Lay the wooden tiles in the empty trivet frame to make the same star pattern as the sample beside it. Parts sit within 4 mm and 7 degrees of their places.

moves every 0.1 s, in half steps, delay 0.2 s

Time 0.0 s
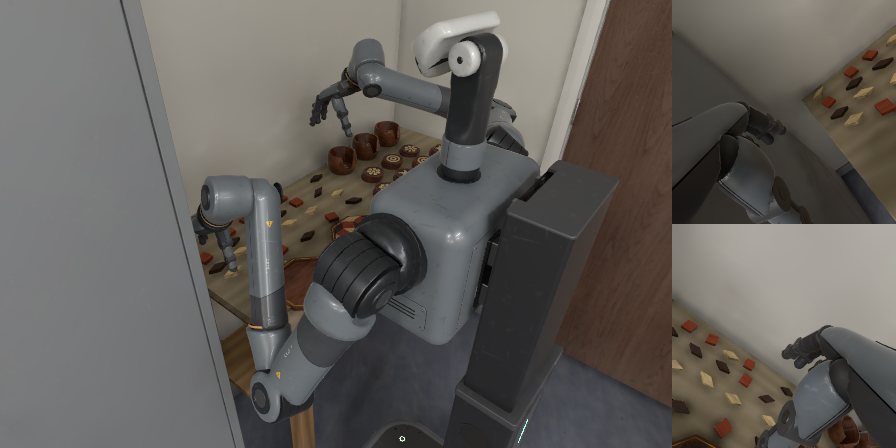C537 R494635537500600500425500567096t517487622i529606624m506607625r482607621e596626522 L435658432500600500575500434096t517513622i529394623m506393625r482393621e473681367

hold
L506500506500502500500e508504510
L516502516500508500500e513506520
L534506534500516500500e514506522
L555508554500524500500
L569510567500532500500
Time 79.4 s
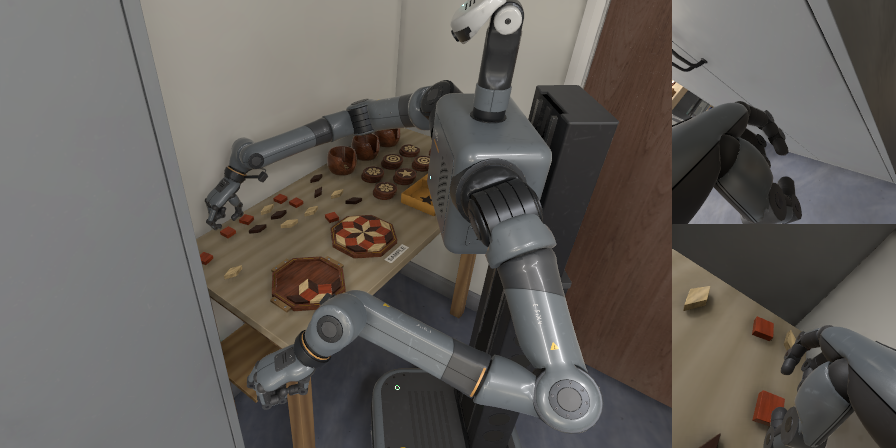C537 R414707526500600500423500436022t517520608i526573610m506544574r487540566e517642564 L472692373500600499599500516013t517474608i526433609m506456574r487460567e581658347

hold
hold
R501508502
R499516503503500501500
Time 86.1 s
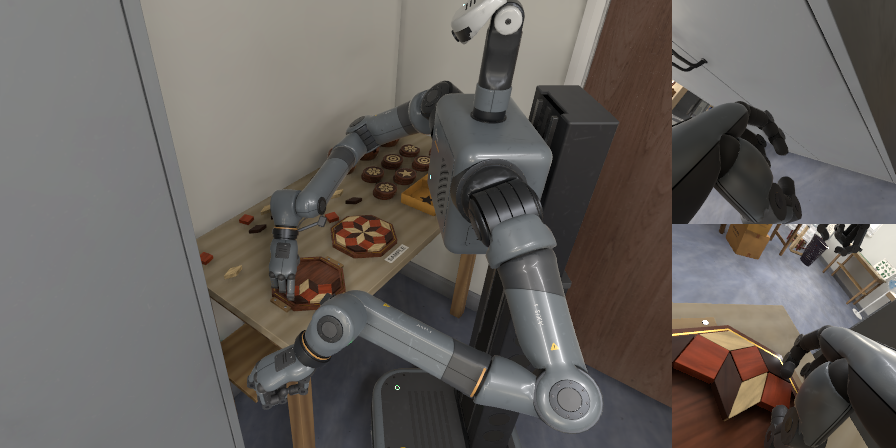C537 R466713461497600499489499401020t517521608i526569610m506545564r487542558e518652558 L472692373500600499599500516013t517474608i526433609m506456574r487460567e581658347

Ri500502500
hold
hold
R500488500t500503500i500498500m500499511r500498509
R498474505t501503499i500497499m500499510
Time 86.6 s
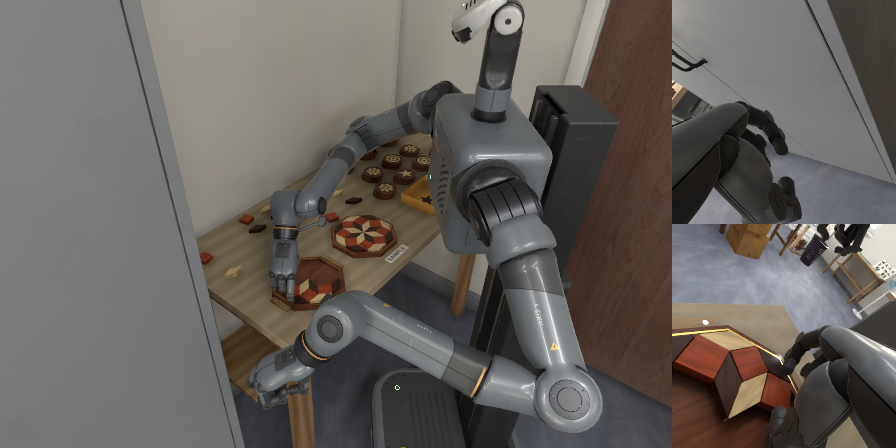C537 R466713461497600499489499401022t517520608i526573609m506545564r487542558e518652558 L472692373500600499599500516013t517474608i526433609m506456574r487460567e581658347

R495462528t501506499i500494498m500500505r500500504
R493458554t501507498i500492497m500500497r500500497
R490470581499498498500t500501500i500498500m500500502r500500501
R488488598i500499500m500500503
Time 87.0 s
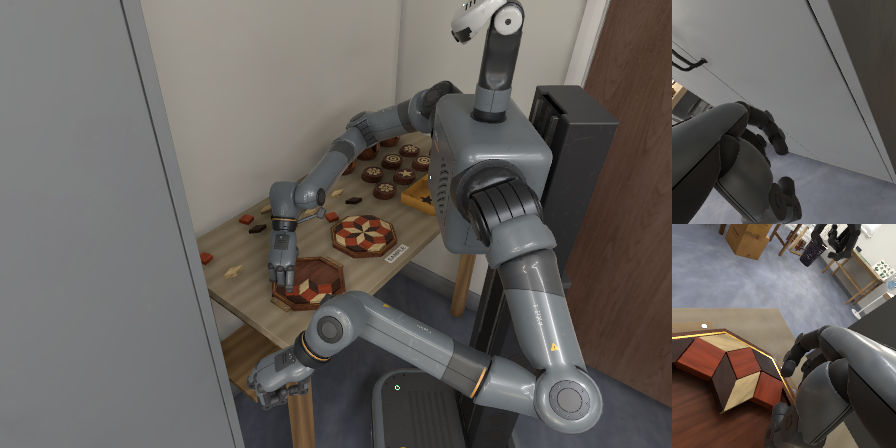C537 R465707465497600499489499401015t518525607i526568608m506544572r487540565e519650560 L472692373500600499599500516013t517474608i526433609m506456574r487460567e581658347

R486496604t499497501i500503502
R485498602502498499500
R485500602m500500501r500500501
R486502604501498497500
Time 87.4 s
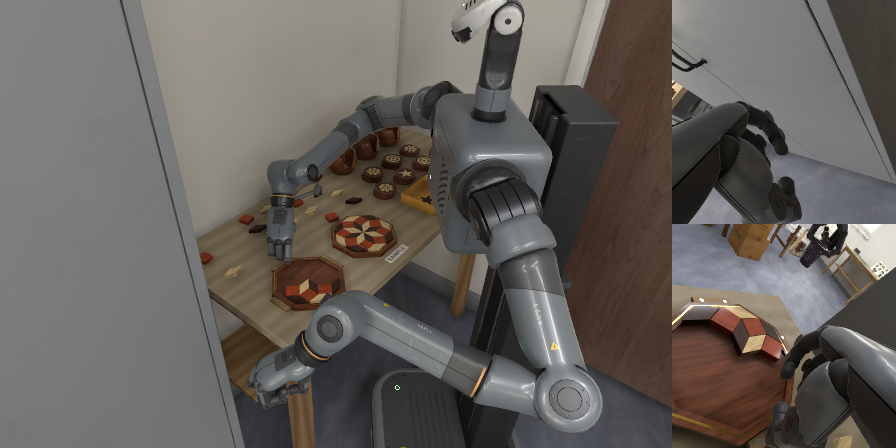C537 R463704486498600499490499401014t518525607i526567609m506544574r487540566e525642571 L472692373500600499599500516013t517474608i526433609m506456574r487460567e581658347

R486502604t500501500
R485500604
R485502604e519474517
R485506602502498499500
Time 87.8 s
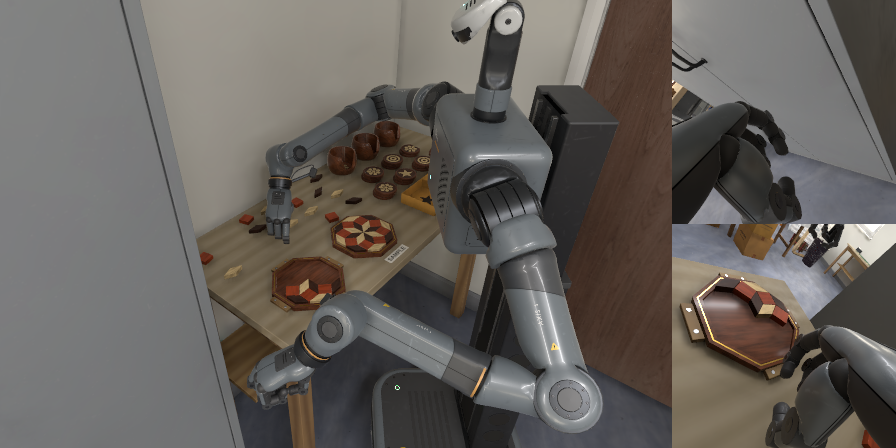C537 R460704511498600499491499400014t517525607i526568609m506544575r487540567e534636579 L472692373500600499599500516013t517474608i526433609m506456574r487460567e581658347

R486510595
R489512584
R493512561
R495508537
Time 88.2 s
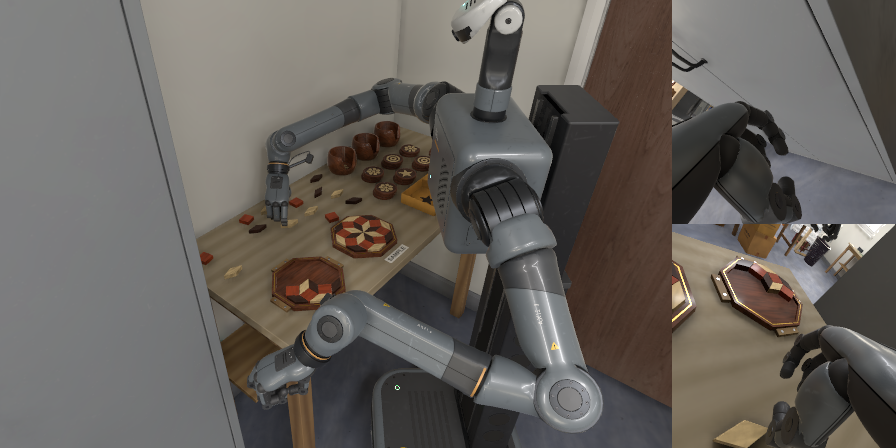C537 R457706532499600500492499400014t517525607i526568609m506544575r487540567e537633581 L472692373500600499599500516013t517474608i526433609m506456574r487460567e581658347

R498504517
hold
R499500498500498500500
hold
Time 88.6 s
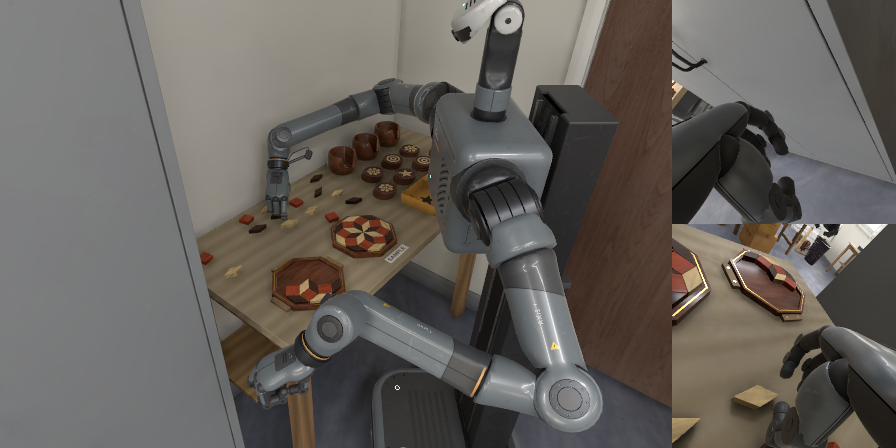C537 R456707537499600500492500400014t517525607i526568609m506544575r487540567e537633581 L472692373500600499599500516013t517474608i526433609m506456574r487460567e581658347

hold
R504506500
R511516499
R512528498
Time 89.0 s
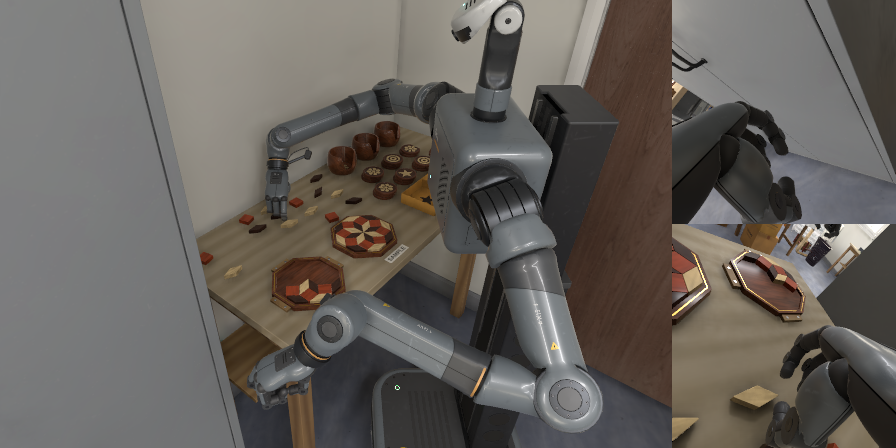C537 R456707537499600500493500400014t517525607i526568609m506544575r487540567e537633581 L472692373500600499599500516013t517474608i526433609m506456574r487460567e581658347

R510536497501500497500
R506534499
R502524499
R502512499
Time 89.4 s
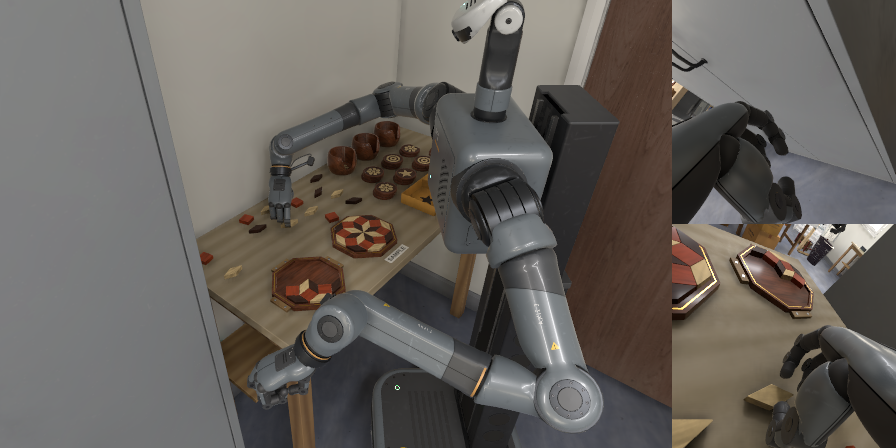C537 R458713537500600500493500400014t517525607i526568609m506544575r487540567e537636580 L472692373500600499599500516013t517474608i526433609m506456574r487460567e581658347

hold
hold
Rt500502500i500497500
Rt500504500i500495500
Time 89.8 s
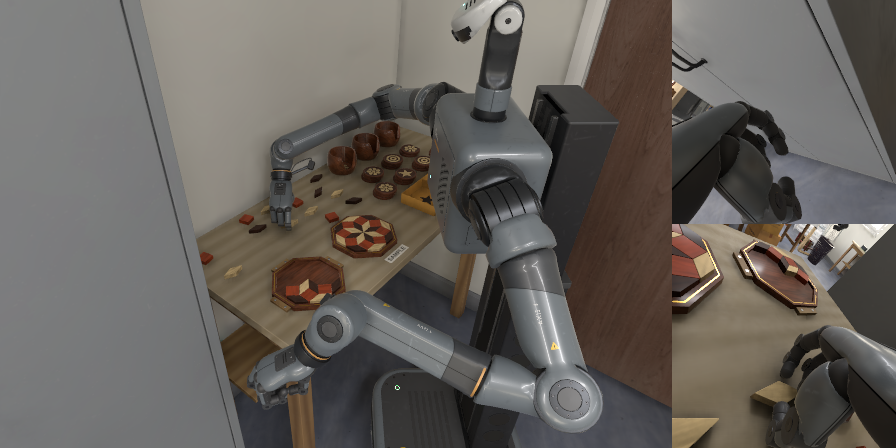C537 R459716536500600500493500400014t517525607i526568609m506544575r487540567e537637580 L472692373500600499599500516013t517474608i526433609m506456574r487460567e581658347

Rt500504500i500495500
Rt500503500i500495500
Rt500502500i500495500
Rt500500499i500498498m500500499r500500499
Rt501501498i500497497m500500497r500500498
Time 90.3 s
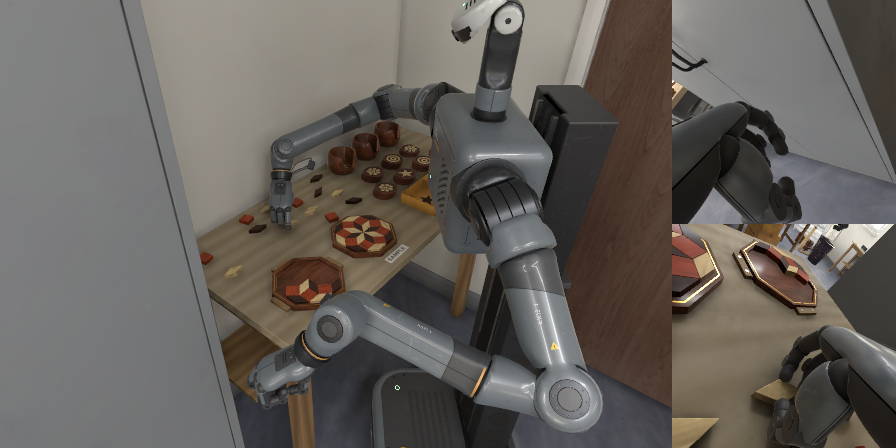C537 R459716536500600500493500400008t517528608i525563610m506544575r487540567e537637580 L472692373500600499599500516013t517474608i526433609m506456574r487460567e581658347

Rt501502498i500498498r500500497
Rt501505499i500495499m500500497r500500497
Rt500505499m500500497r500500497
R500500500t500506498i499494498m500500497r500500497
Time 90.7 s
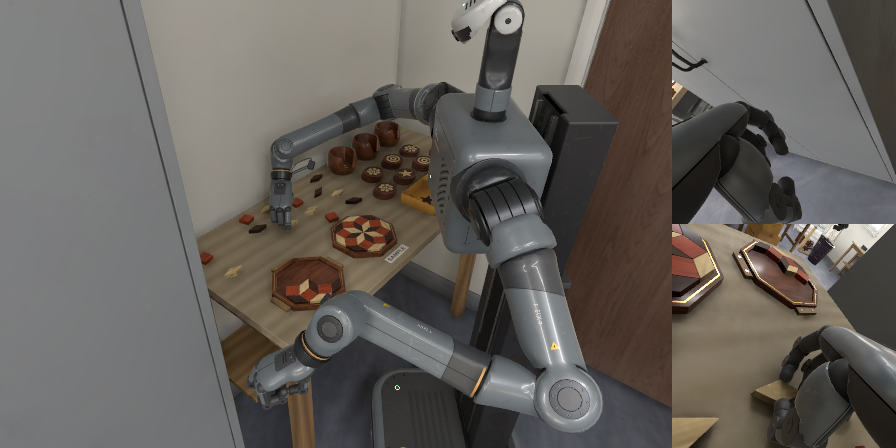C537 R459716536500600500493500400008t518528607i525562608m506544572r487540564e537637580 L472692373500600499599500516013t517474608i526433609m506456574r487460567e581658347

R500498500t501507497i500493497m500500497r500500497
R498486501
R501472497500504500500t501508497i499492496m500500497r500501497
R511454474500514500500e517462518
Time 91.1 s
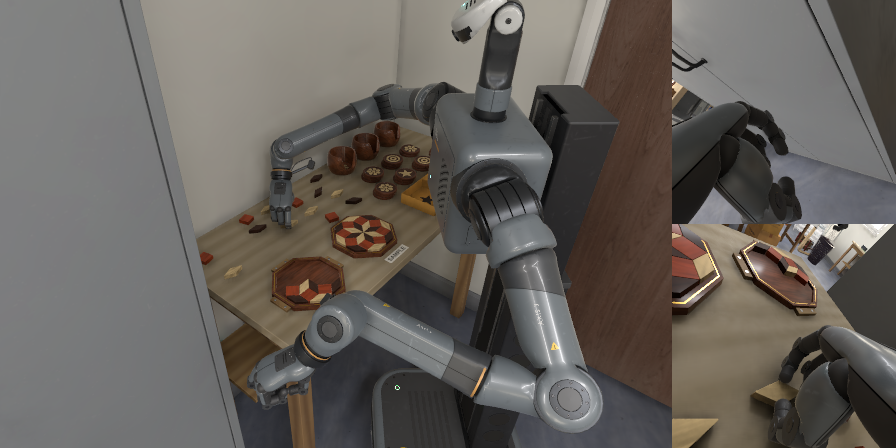C537 R459715536500600500493500400008t517528608i525562609m506544569r487540561e537637580 L472692373500600499599500516013t517474608i526433609m506456574r487460567e581658347

R523448446500524500500m500500497r500501498e526456522
R532462421500530500500e526466518
R538484404500534500500m500501498r500501499
R540496395500534500500
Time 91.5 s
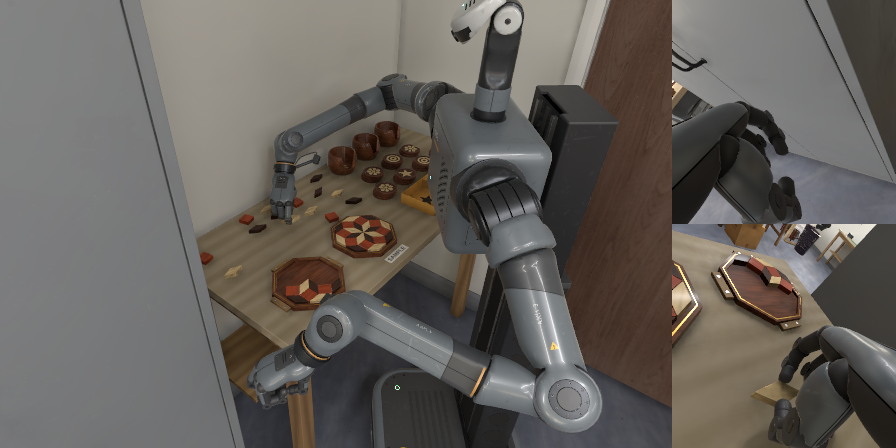C537 R461706529500600500480500402008t517528608i525562609m506544565r487541558e540630583 L472692373500600499599500516013t517474608i526433609m506456574r487460567e581658347

R540500395500534500500
R542500394497534499500
R541500393497534499500
R540502394498536501500
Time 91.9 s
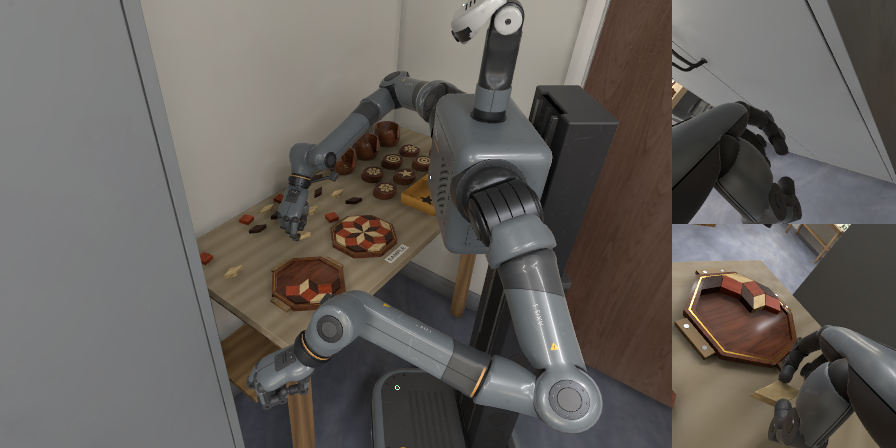C537 R471705503501600501454501411008t517528608i525562609m506545564r487542557e543632584 L472692373500600499599500516013t517474608i526433609m506456574r487460567e581658347

R537504397501536502500
R535512403501534502500
R531516412499530503500
R524516436498522501500
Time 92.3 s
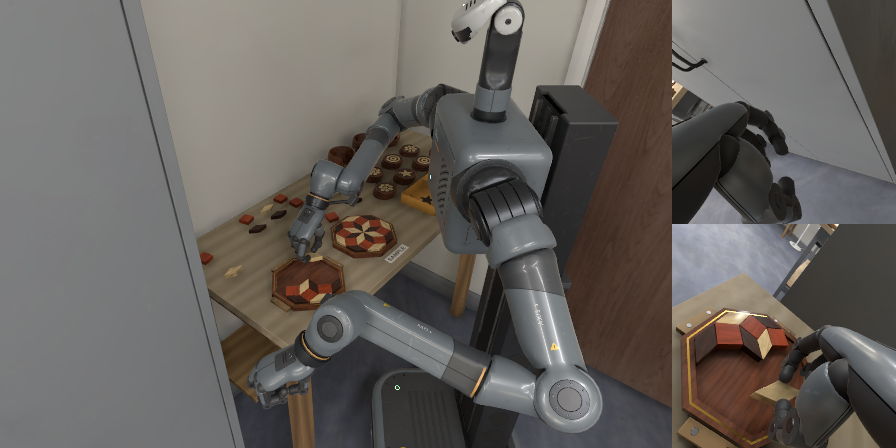C537 R479706484501600500435501424008t517528608i525562609m506545564r487542557e543646578 L472692373500600499599500516013t517474608i526433609m506456574r487460567e581658347

R514512463500514500500
R506506483
hold
hold
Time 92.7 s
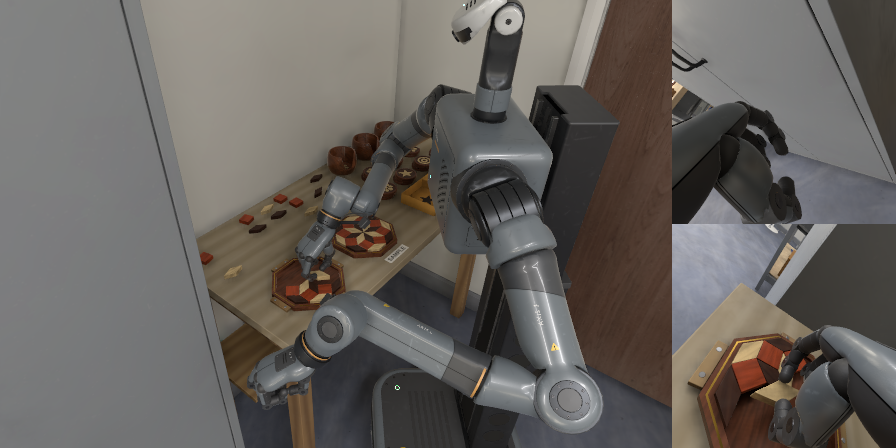C537 R484709471501600500425500434008t517528608i525562609m506545564r487542557e544662568 L472692373500600499599500516013t517474608i526433609m506456574r487460567e581658347

hold
R500504500498504501500
R501510502496506502500
R501514502
R500516500
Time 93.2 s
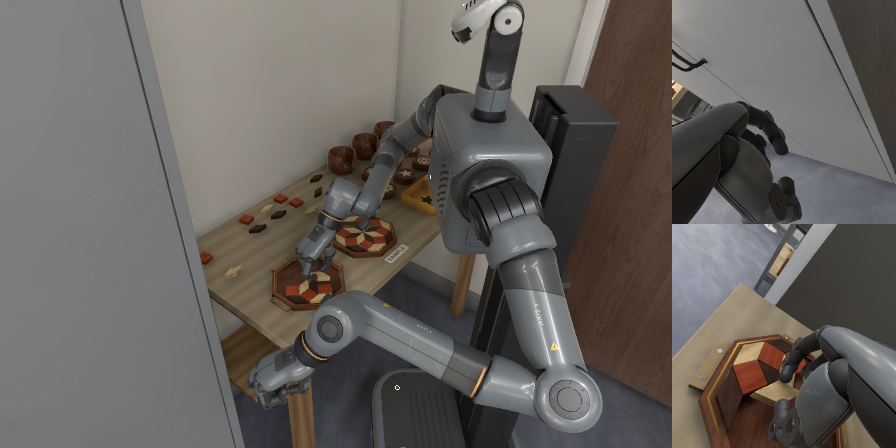C537 R484710471500600499423499436008t517528608i525562609m506545564r487542557e545664567 L472692373500600499599500516013t517474608i526433609m506456574r487460567e581658347

R499516498
R499514498
R499508498
hold
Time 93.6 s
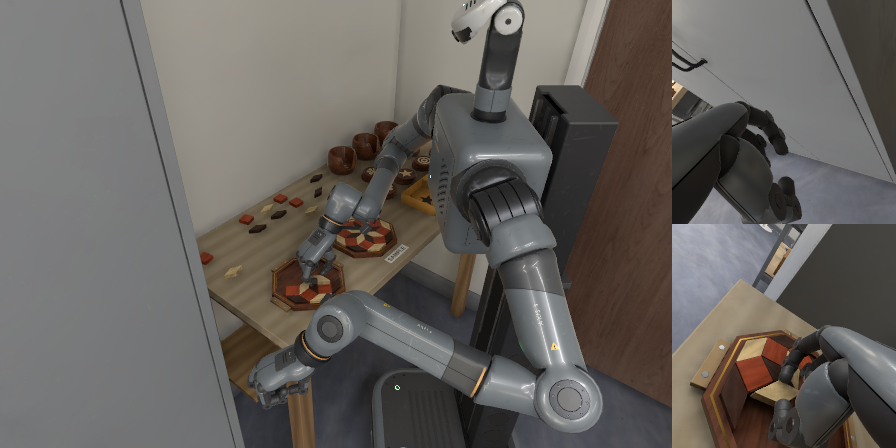C537 R484713471500600498423499436008t517528608i525562609m506545564r487542557e546665566 L472692373500600499599500516013t517474608i526433609m506456574r487460567e581658347

hold
Rt501507497i499494497r500501499
Rt501502499i500498499r500500499
Rt500499500i500501500r500499500
Rt500498500r500499501
Rt500497500i500503500
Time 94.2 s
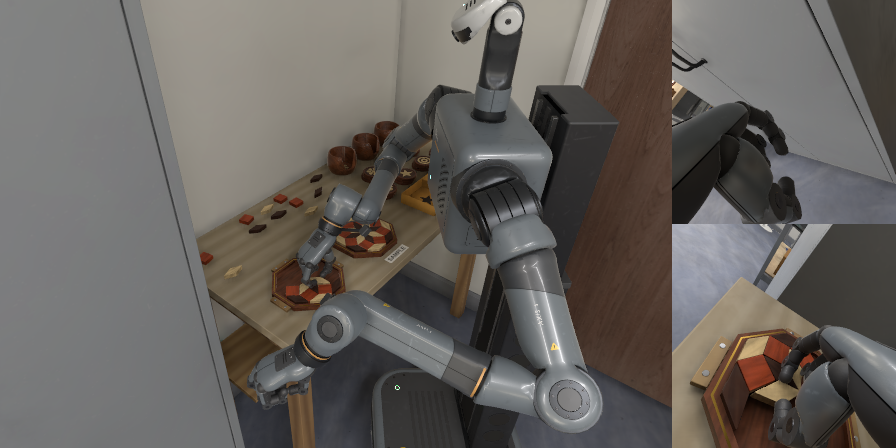C537 R483714471500600498423499436009t517528608i525562609m506545564r486542556e546665566 L472692373500600499599500516013t517474608i526433609m506456574r487460567e581658347

Rt500497500i500503500
Rt500499500i500503500
Ri500503500
Ri500502501
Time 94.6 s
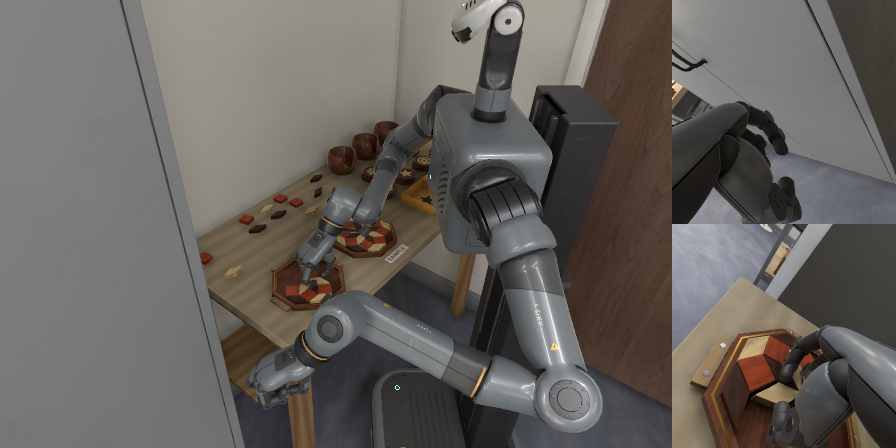C537 R483714471500600498423499436013t517525608i526564609m506545564r487542557e546665566 L472692373500600499599500516013t517474608i526433609m506456574r487460567e581658347

hold
hold
R500488500500502500500
R497474504500506500500t500499500i500502500
R488460525500516500500m500499504r500499503
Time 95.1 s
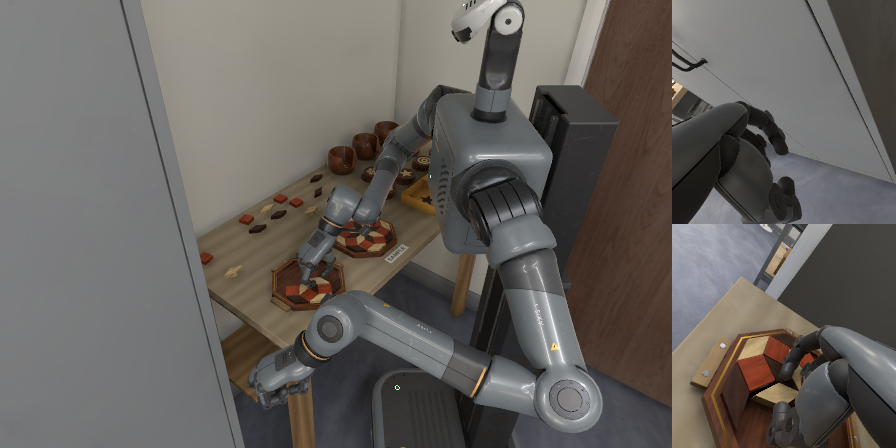C537 R483713471500600498423499437014t517525608i526566609m506545564r487542557e546665566 L472692373500600499599500516013t517474608i526433609m506456574r487460567e581658347

R478456551500524500500m500500506r500499505
R468470575502528499500m500500506r500499506
R460486588502532499500m500500506r500500506
R456496595500534500500m500499505r500500504
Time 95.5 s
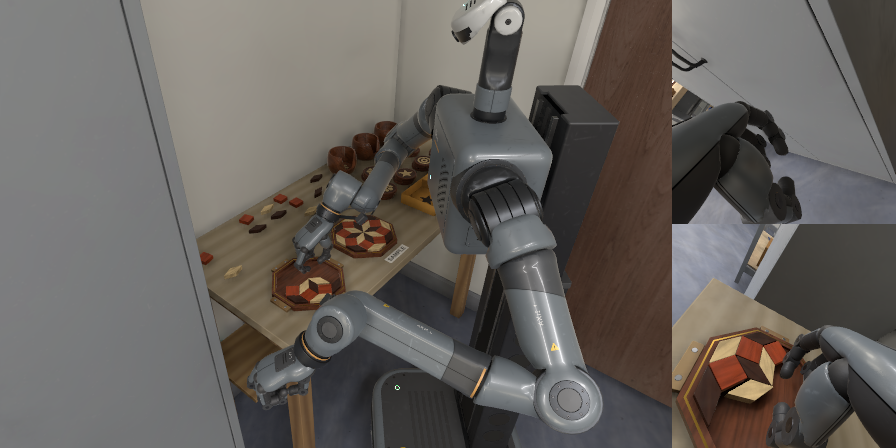C537 R480705478499600498415498447015t517524608i526568609m506544569r487541561e547663569 L472692373500600499599500516013t517474608i526433609m506456574r487460567e581658347

R456500595500534500500
R456502595503534501500m500500502r500500501
R456500595503532501500
R456500595500532500500
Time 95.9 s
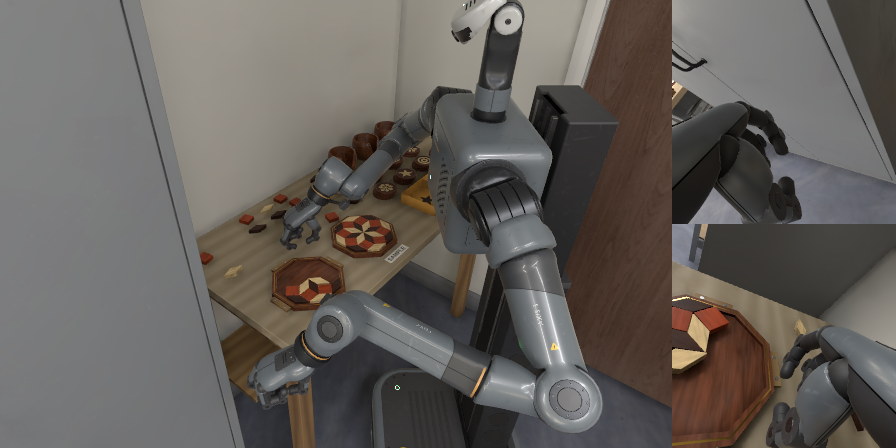C537 R470704501499600499404499473015t517524608i526568609m506543574r487540566e555656576 L472692373500600499599500516013t517474608i526433609m506456574r487460567e581658347

R456502595500534500500e510480515
R456502595503534501500
R456500595503532501500
R456500595500532500500
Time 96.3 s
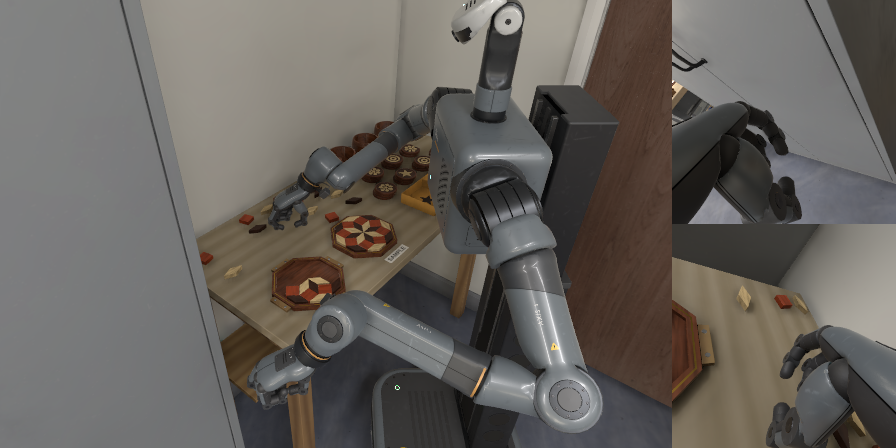C537 R460704522499600499400499498015t517524608i526568609m506544575r487540566e557652579 L472692373500600499599500516013t517474608i526433609m506456574r487460567e581658347

R456500595500534500500
R456502595502534499500
R455504593503532501500
R460510588503530501500e482500496
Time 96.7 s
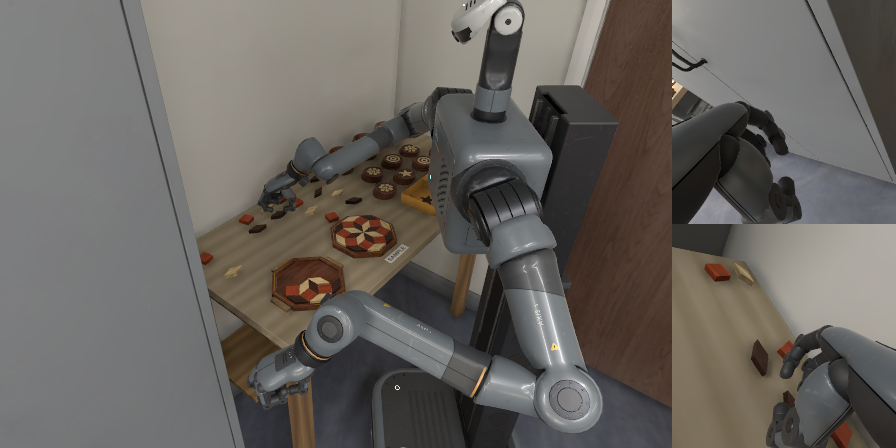C537 R451704543499600499403500523015t517524608i526568609m506544575r487540566e556651579 L472692373500600499599500516013t517474608i526433609m506456574r487460567e581658347

R464512579501528502500
R475510557500520500500
R484508534502512499500
R493504516503506501500
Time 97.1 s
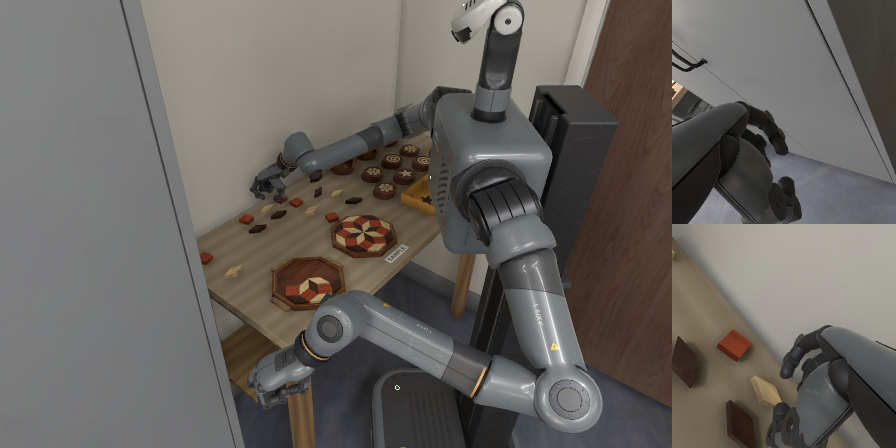C537 R443707560499600499409500541015t517524608i526568609m506544575r487540566e553652578 L472692373500600499599500516013t517474608i526433609m506456574r487460567e581658347

hold
hold
R501500497500500500500
hold
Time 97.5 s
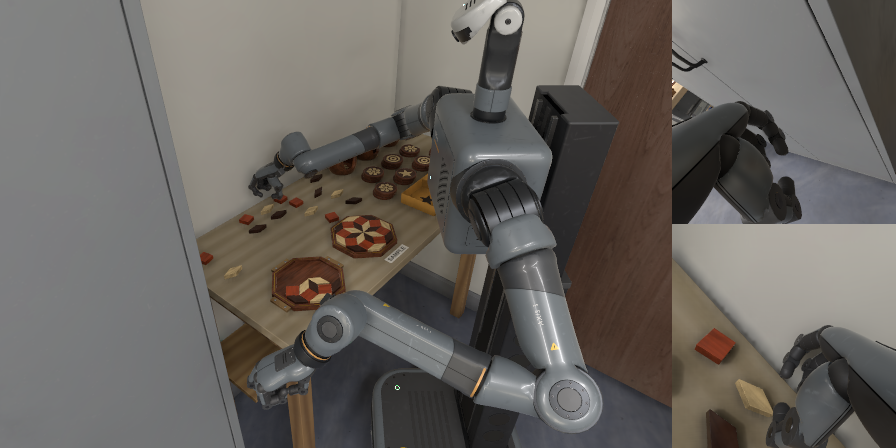C537 R442707562499600501410499544015t517524608i526568609m506544575r487540566e552652577 L472692373500600499599500516013t517474608i526433609m506456574r487460567e581658347

R499506494
R497514490
R496528489
R496536489
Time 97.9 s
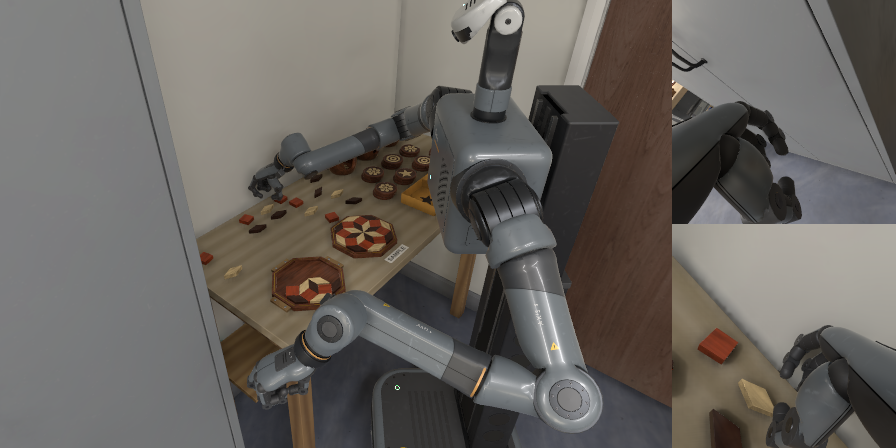C537 R442708561499600500410499544015t517524608i526568609m506544575r487540566e552653577 L472692373500600499599500516013t517474608i526433609m506456574r487460567e581658347

R498532492
R498522496
R499512498
hold
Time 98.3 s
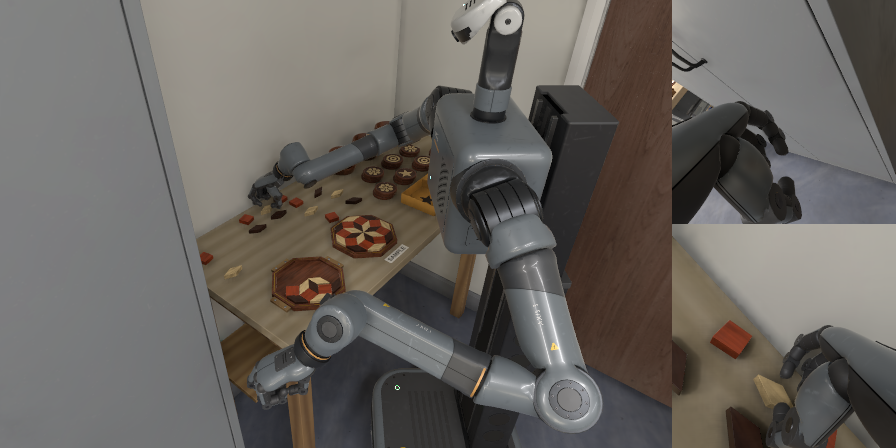C537 R441715559499600500410499544015t517524608i526568609m506544575r487540566e550657574 L472692373500600499599500516013t517474608i526433609m506456574r487460567e581658347

hold
R503500501499500498500t501503500i500497500
Rt500505500i499495500
Ri499495500
Rt500503500i500495500
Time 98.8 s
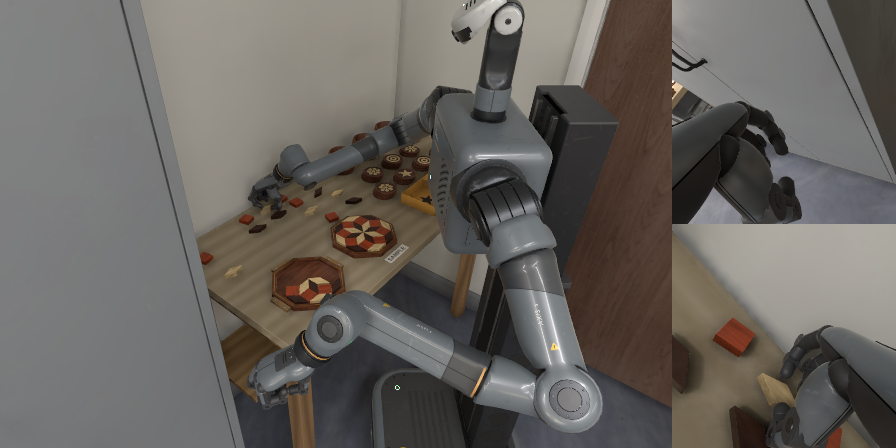C537 R441716559500600500410500544014t517525608i526567609m506544575r487540566e550657574 L472692373500600499599500516013t517474608i526433609m506456574r487460567e581658347

Ri499495500
Rt501499499i500498499
Rt501501498i500497497m500500497r500500498
Rt501502498i500498498r500500497
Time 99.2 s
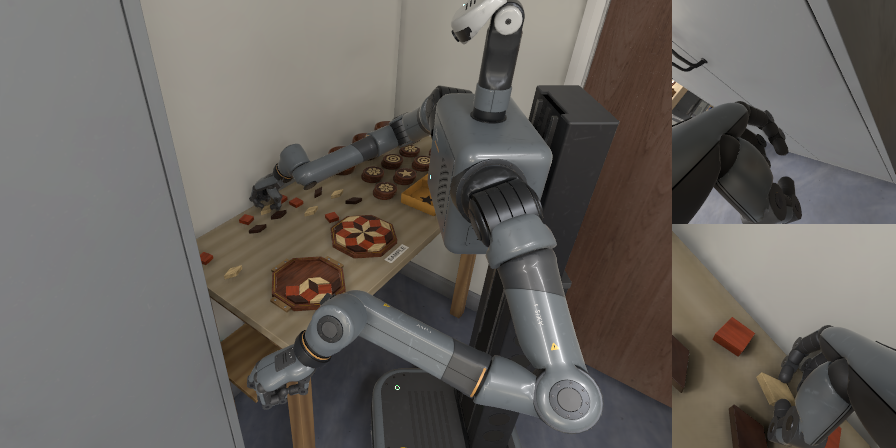C537 R441715559500600500410500544008t517528608i525562610m506544575r487540566e550657574 L472692373500600499599500516013t517474608i526433609m506456574r487460567e581658347

Rt500506498i499495498m500500497
Rm500500497r500500497
Rt500506498i499493498m500500497r500500497
R498500501m500500497
